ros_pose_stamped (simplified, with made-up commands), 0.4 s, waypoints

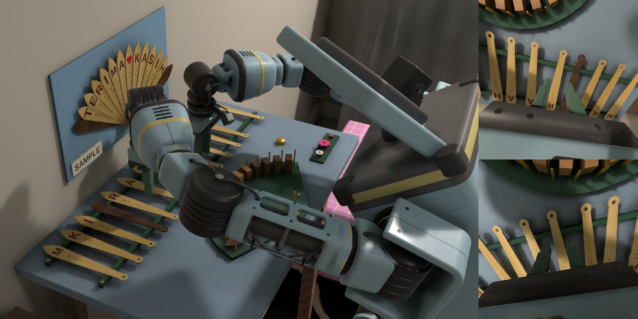R 644 -85 843, 0 0 -100, 1 100 0, 29. L 645 144 894, 0 -1 -100, 0 100 -1, 30. Base. Camera 45 1042 1700, 33 -75 -57, -91 -42 3
right_pose: {position: {x: 0.6442, y: -0.0852, z: 0.8433}, orientation: {x: -0.003, y: -1.000, z: 0.002, w: 0.001}}
right_gripper: {position: 0.0294}
left_pose: {position: {x: 0.6451, y: 0.1443, z: 0.8939}, orientation: {x: 0.000, y: -1.000, z: 0.006, w: 0.002}}
left_gripper: {position: 0.0296}
base: {forward: 0.0000, left: 0.0000, turn_left: 0.000}

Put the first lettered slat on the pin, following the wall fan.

right_pose: {position: {x: 0.6443, y: -0.0852, z: 0.8394}, orientation: {x: -0.003, y: -1.000, z: 0.001, w: 0.001}}
left_pose: {position: {x: 0.6451, y: 0.1442, z: 0.8938}, orientation: {x: 0.000, y: -1.000, z: 0.007, w: 0.002}}
base: {forward: 0.0001, left: -0.0002, turn_left: 0.000}
